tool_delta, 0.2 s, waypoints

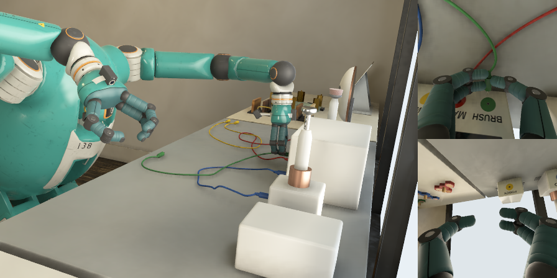R -111 187 684, 63 57 -53, 64 -1 76, 37, tips 0 -28 129, 12 27 130, -12 27 130. L 237 335 1172, 7 99 -11, 37 7 93, 4, tips 0 13 131, 12 -6 131, -12 -9 132. Base. Camera 1189, 2 25 97, 100 -8 0

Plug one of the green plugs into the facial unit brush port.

R500500500500500500499t500500500i500500500m500500500 L499500500500500500496t500480485i500516489m500518489 B500500500
